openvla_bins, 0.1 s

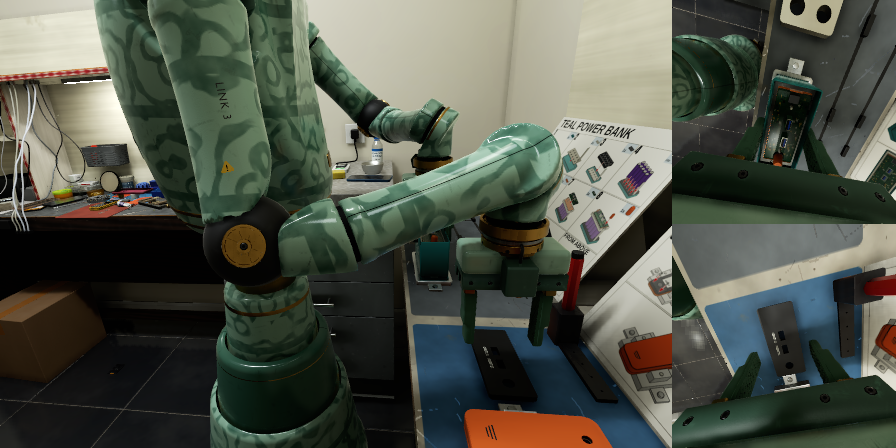R 208 136 442, 7 94 33, 99 -2 -16, 68. L 187 22 692, 7 94 34, 99 -2 -15, 51. Base. Camera 338, -6 -94 -33

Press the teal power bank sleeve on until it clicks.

128 128 128 128 128 128 158 129 127 129 128 128 128 98 128 128 128
